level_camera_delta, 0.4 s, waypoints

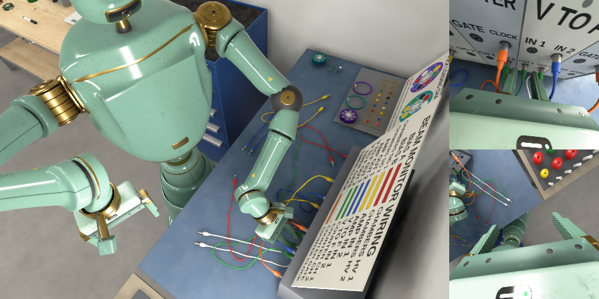R -272 588 215, 0 100 0, -83 0 -55, 110. L 102 914 268, 56 73 -39, -58 1 -82, 28. Base. Camera 993, -9 82 56, 99 11 0

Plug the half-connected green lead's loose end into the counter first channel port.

R500500501500500500500 L453435546501515501500 B500500500
